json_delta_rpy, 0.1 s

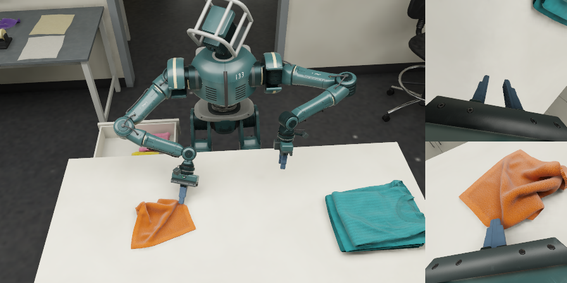R 479 -220 820, 67 -22 -70, -30 -95 1, 0. L 397 220 931, 26 -8 -96, 97 0 26, 31. Base. Camera 1572 -74 2281, -70 0 -71, 4 100 -4

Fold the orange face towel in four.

{"right": {"position": {"x": -0.7, "y": 1.6, "z": 0.0}}}
